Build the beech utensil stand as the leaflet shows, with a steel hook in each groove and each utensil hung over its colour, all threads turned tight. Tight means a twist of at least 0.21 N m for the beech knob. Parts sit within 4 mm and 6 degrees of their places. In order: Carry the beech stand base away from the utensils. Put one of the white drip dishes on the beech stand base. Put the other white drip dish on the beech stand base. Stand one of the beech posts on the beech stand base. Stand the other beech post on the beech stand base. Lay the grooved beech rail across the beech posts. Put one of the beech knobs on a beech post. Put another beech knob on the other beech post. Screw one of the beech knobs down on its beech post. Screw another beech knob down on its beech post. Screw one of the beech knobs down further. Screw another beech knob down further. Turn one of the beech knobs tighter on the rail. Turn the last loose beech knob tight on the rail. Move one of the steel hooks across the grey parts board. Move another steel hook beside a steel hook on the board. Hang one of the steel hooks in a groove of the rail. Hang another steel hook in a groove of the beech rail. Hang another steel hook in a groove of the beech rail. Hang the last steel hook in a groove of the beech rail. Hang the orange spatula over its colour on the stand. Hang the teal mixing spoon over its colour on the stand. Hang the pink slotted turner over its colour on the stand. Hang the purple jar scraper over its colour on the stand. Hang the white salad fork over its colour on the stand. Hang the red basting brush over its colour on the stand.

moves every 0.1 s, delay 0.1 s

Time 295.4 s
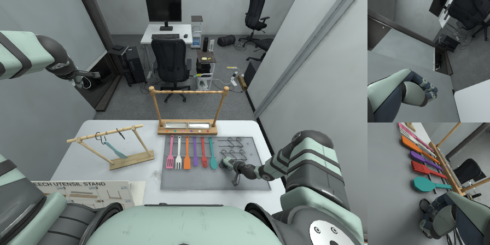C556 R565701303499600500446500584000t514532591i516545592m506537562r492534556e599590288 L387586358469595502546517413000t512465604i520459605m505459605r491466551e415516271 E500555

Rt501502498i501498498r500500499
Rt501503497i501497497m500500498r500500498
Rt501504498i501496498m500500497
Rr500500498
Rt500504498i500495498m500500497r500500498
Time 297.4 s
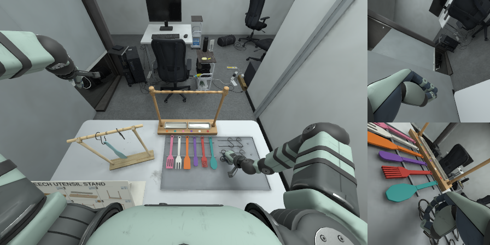C556 R565692311500600499474501597000t514533590i517544592m506538553r492535548e600580289 L387586358469595502546517413000t512465604i520459605m505459605r491466551e415516271 E500555

R500500515500518500500e497503502
R500500515501518499500
R501500516501518499500
R500501516500518500500
R500500516500518500500
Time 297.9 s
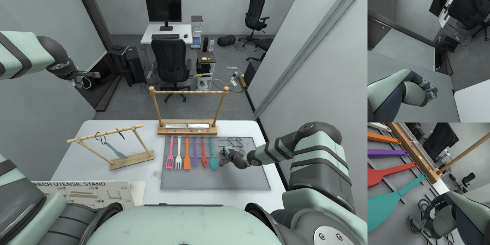C556 R565692320500600500508500600000t514533590i517544592m506538553r492536547e598582290 L387586358469595502546517413000t512465604i520459605m505459605r491466551e415516271 E500555

R500500516500518500500
R501500516500518500500
R501500516500518500500
R501500516500518499500
R501500516500518499500
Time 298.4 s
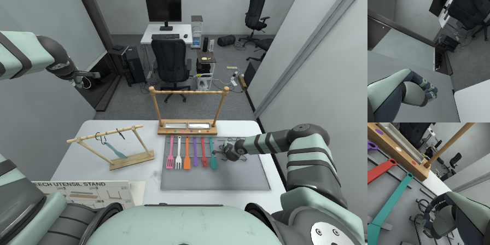C556 R566693329500600500540500591000t514533590i517544592m506538553r492536547e594588292 L387586358469595502546517413000t512465604i520459605m505459605r491466551e415516270 E500555

R501500516500518499500
R501501516500518500500t503507497
R501501516500518500500
R501500515500518500500
R500499513500515499500
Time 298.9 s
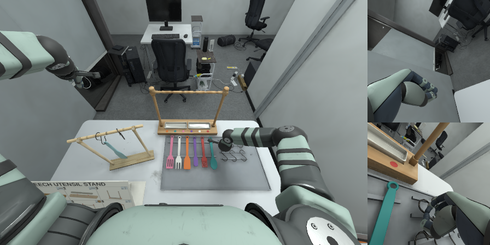C556 R566693338500600500568501573000t515533591i517544592m506538553r492536547e585595296 L387586357469595502546517413000t512465604i520459605m505459605r491466551e415516270 E500555

R500500509500512499500
R500500505500507500500
hold
R501499499
hold
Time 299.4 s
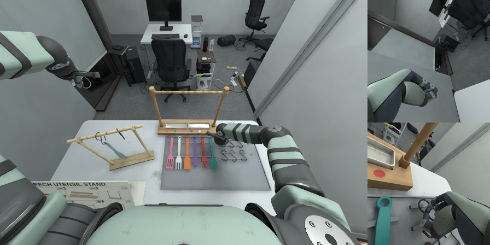C556 R566693342500600499578501562000t515533591i517544592m506538553r492536547e580597297 L387586357469595502546517413000t512465604i520459605m505459605r491466551e415516270 E500555

hold
hold
R500504501500501500500
R501509503500503500500
R501513503500503500500
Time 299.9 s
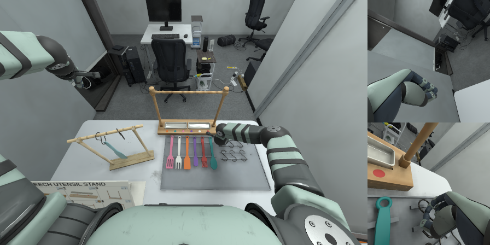C556 R566695342500600499580501561000t515533591i517544592m506538553r492536547e579599297 L387586357469595502546517413000t512465604i520459605m505459605r491466551e415516270 E500555

R500513502501502500500
R500511500
R500507499
hold
hold
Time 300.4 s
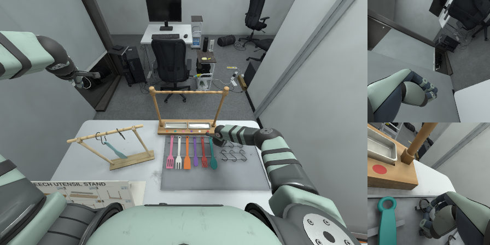C556 R567700344500600500581500559000t515533590i517545591m506538553r492536547e576601298 L387586358469595503546517413000t512465604i520459605m505459605r491466551e415516271 E500555

hold
hold
Lt499502501i501494501m500504497
Lt499514503i501479504m499509487
Lt498531502i498464502m500510471r500500502
Lt498534501i494459499m500504463r500501503
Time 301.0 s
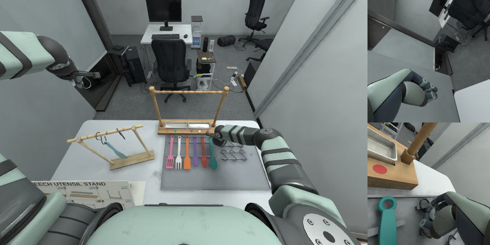C556 R567700344500600500581500559000t515533590i517544591m506538553r492536547e576601297 L387587358469595502546517413003t511472606i520450608m504464598r491466551e415516271 E500555

Lt500532497i493469496m501497471r500501504
Lt502522496i495481495m501496487
Lt502512497i497491497
Lm500499498
hold
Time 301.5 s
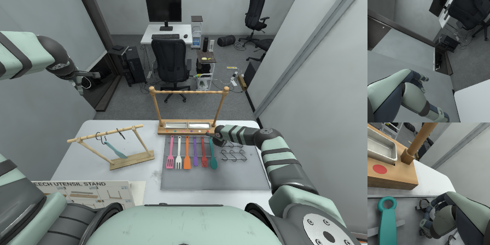C556 R567700344500600500581500559000t515533590i517544591m506538553r492536547e576601297 L387586358469595502546517413058t512510603i513414605m505465564r491467555e415516271 E500555

hold
Lt501500500
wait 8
Rt503506497 Lt500499501i500501500
Rt501503499i500497499 L506502498500502499500t500491501i500504501
Rt499500500i500499500 L513506497500505499500t500487501i500507501
Rt500499500i500501500 L524511495499509498500t500485501i500508500
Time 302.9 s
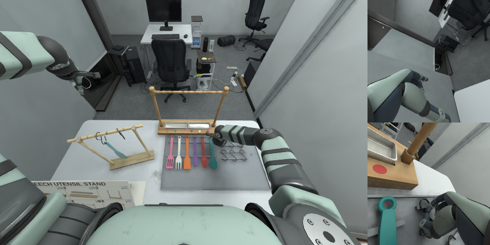C556 R567700344500600500581500559000t515533590i517544591m506538553r492536547e576601297 L389587357470595503544517412053t513506604i513417606m505464562r491467555e415516270 E500555

L534516493498512497500t500487500i500508499e495501497
Rt500498500i500502500 L542520492497515497500t500488500e495502498
R501501498t500498500i500502500 L545521491497516497500t500488500i500506499e496503500
Rt500494501i500507501m500500501r500500501 L547522491497517496500t500489500i500507500e498503502
R501499498t500494500i499510501m500499504r500499504 L548523491497517495500t500491500i500510500e498504505
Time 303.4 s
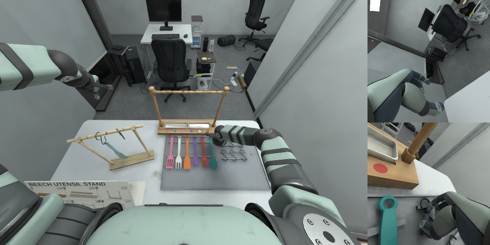C556 R566700344500600500581500559000t515530590i517546590m506538553r492536547e576602297 L408597354476597506522511403028t513487604i513428605m505464562r491467555e412516268 E500555

R501494499i498511501m500500505r500498505 L547523491497517496500t500492500i500511500
R501487499t500498500i498508501m500500505r500498506e505496500 L547523491497517496500t500491500i500511500
R501477500i498502500m500500505r500499505e509490501 L547523491497518496500t500495500i500512500
R502469501500499499500i499498500e510484502 L546523491497517496500i500508500
R506461506500498498500i500496500m500499503r500500502e511478503 L546523491497517496500t500497500i500505500
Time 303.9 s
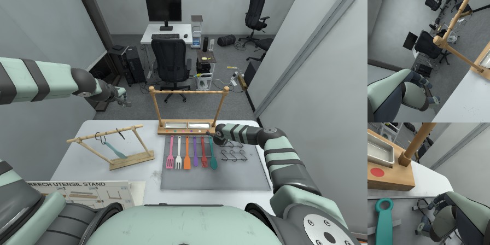C556 R567693343500600500581500559009t515525590i515557591m506537560r492534554e580597297 L433609349485599506490505401009t513475605i513444606m505464562r491467555e413519273 E500555

R511456510500496497500e512475502 L546523491497517496500t500499499i500502499
R515453513500495496500r500500501 L546523491497517496500t501494498i501506498m500500499r500499499
R517452515500495496500 L546523491497517496500t500499500i500502500m500499500r500499500
R517451516500495495500e508463503 L546523491497518495500t500498500i500503500
R517451516499494495500e503458503 L545522492497517496500t500495499i500505499m500500498r500500498
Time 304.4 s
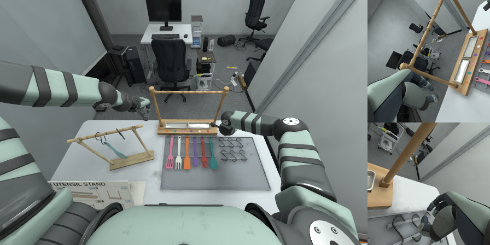C556 R574670350506600500576495565007t515525590i515553592m506536562r492534555e587581298 L458623345493600504460501408003t513472604i513449605m505464562r491466555e418526283 E500555

R517451515499494495500e502457500 L542521492497516496500t500501500i500499500m500500501r500501500
R517451514500494495500e503460497 L538519492497514496500
R518450512500494495500e504462494 L527513494498510497500t499504501
R519450511500494496500e505465492 L516508496499506498500r500500501
R519451508500495496500 L507503497500503499500
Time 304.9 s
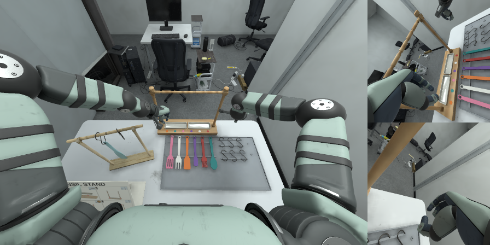C556 R583643358515599501567490573007t515525590i515553592m506536562r492534556e590559295 L477632341500600500439499421004t513473604i513449605m505463563r491467555e423532291 E500555

R520450506500495495500 L502500498
R521450503499494495500e507471485
R522451501499494495500e507471483
R522451499499495496500e509476482
R522451496499495496500
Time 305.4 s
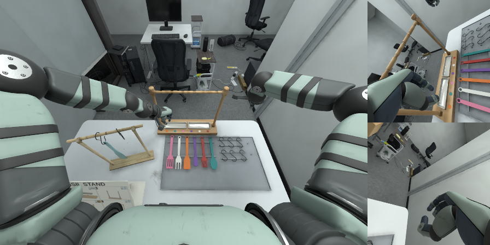C556 R595617361522597502558485580007t515525590i515553592m506536562r492534556e595544285 L479632341500600500438500422005t512473604i513449605m505463563r491466556e424533292 E500555

R523452494499495495500e507477478
R524453492499495495500e506478478
R522455491499495496500
R520460491499496497500
R515472492499497497500
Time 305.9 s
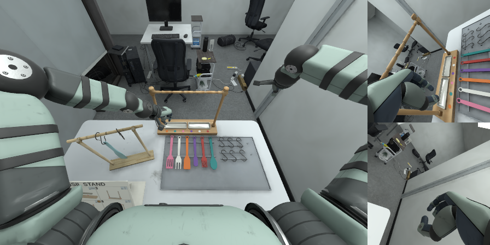C556 R607593357529596502549483586007t515525590i515553592m506536562r492534556e600534273 L478633341500600500438500422005t512473604i513449605m505463563r491466556e424533292 E500555

R509482495
R503492497
hold
R499499499 L499500499
hold
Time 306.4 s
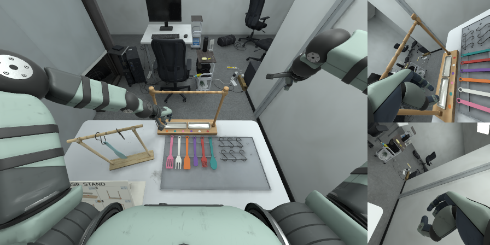C556 R611586356531595502547483587007t515525590i515553592m506536562r492534556e601533271 L478633341500600500438500422005t512473604i513449605m505463563r491466556e424533292 E500555

B500499499
R499499498 B498493492
B494482478
B490469462
B486458449
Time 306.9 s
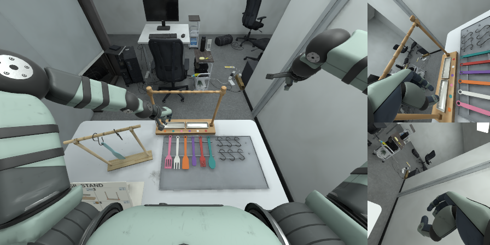C556 R612586355532595502547482587007t515525590i515553592m506536562r492534556e607533267 L480633341501600499438500422005t512473604i513449605m505463563r491466556e430533292 E500555

B483450440
B482446436
B482447435
B483452441
B485459449
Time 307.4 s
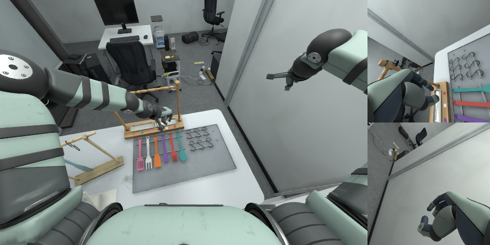C556 R610587355530595502547483587007t515525590i515553592m506536562r492534556e602533267 L478633341499600500438499422005t512473604i513449605m505463563r491466556e425533292 E500555

B489468461
B494481476
hold
hold
hold
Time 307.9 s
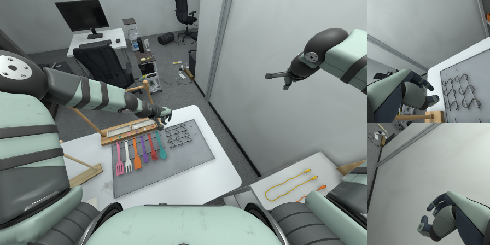C556 R609587356530595502547483587007t515525590i515553592m506536562r492534556e598533272 L477633342500600500438500422005t512473604i513449605m505463563r491466556e420533293 E500555

hold
hold
hold
hold
hold
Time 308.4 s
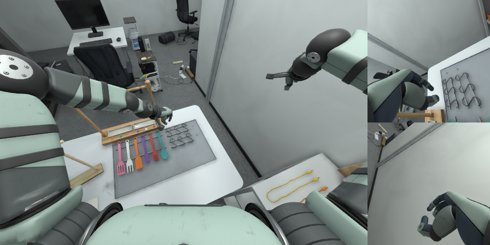C556 R611586356531595502547483587007t515525590i515553592m506536562r492534556e601533271 L478633341500600500438500422005t512473604i513449605m505463563r491466556e423533292 E500555

hold
hold
L499505499
L500512498
L500523498
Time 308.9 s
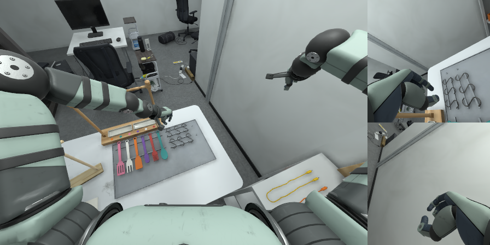C556 R611586356531595502547483587007t515525590i515553592m506536562r492534556e601533271 L479634341500600499438500422005t512473604i513449605m505463563r491466556e424534293 E500555

L499534499
L497543499
L496548498
L497550498
L498550498501500500500
